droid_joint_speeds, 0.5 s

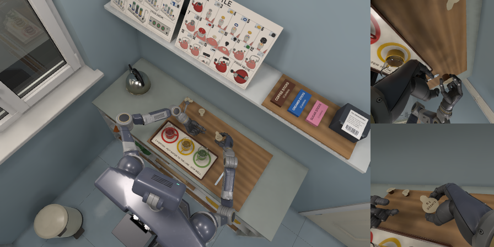R joints 27 41 -51 89 38 -55 51, 602 -12 967, 11 70 -71, 99 -10 6, 31, tips 14 22 124, 24 68 126, 6 68 125, -10 43 56, -22 41 51. L joints 49 80 -95 76 131 -55 109, 566 90 999, 17 -98 -1, 0 -1 100, 18, tips 15 -24 125, 15 -69 126, 6 -44 74, -10 -40 66, -22 -39 60. Torso joints 579. Base. Camera -9 -112 2347, 36 22 -91, 61 -79 5

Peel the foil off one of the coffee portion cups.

[0.09, 0.04, -0.01, 0.10, 0.42, -0.16, -0.37, 0.83, 0.000, 0.000, 0.000, 0.000, 0.000, 0.000, 0.000, 0.000, 0.000, 0.000, 0.000, 0.000, 0.000, 0.000, 0.000, 0.00, -0.01, 0.01, -0.01, 0.01, -0.01, -0.02, 0.87, 0.000, 0.000, 0.000, 0.000, 0.006, 0.000, 0.002, -0.001, -0.001, 0.000, 0.000, 0.000, 0.000, 0.000, 0.000, 0.000, 0.000, 0.000, 0.000]
